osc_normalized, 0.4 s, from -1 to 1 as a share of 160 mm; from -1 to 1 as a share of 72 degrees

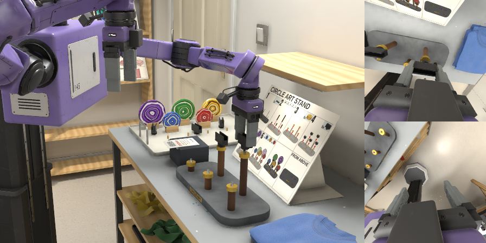R 336 -255 429, 0 0 -100, 0 -100 0, 94. L 586 59 204, 0 0 -100, 57 -82 0, 55. Base. Camera 707 -1243 665, -22 93 -30, 97 23 0

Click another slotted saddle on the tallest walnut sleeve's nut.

[0.000, 0.000, 0.000, 0.000, 0.000, 0.000, -1.00, -0.005, -0.004, -0.030, 0.001, -0.005, 0.000, 0.03, 0.000, 0.000, 0.000]
